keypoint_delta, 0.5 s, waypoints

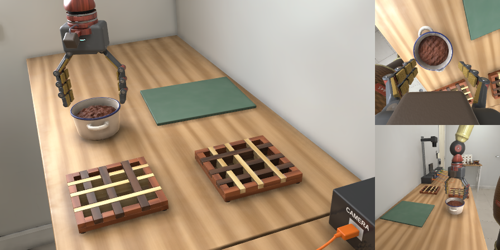R -234 424 928, 0 100 -2, 100 0 -7, 115. Base. Camera 524, -2 47 88, 100 5 0

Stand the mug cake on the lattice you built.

R491518529484500485518500523 B500500500
